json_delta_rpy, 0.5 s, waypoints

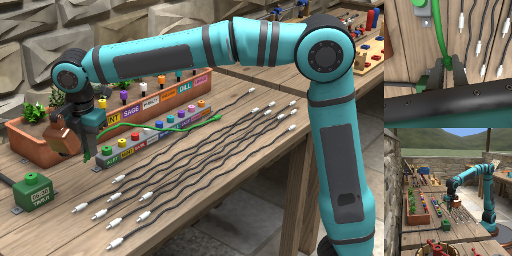R 615 383 917, 4 -11 -99, -95 -31 0, 16. Camera -297 969 1527, 61 -65 -46, -72 -69 1

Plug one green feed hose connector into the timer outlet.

{"arm": {"position": {"x": -25.8, "y": 74.4, "z": 38.9}, "rotation": {"roll": -33.7, "pitch": -10.1, "yaw": 16.8}, "grip": 0.00}}
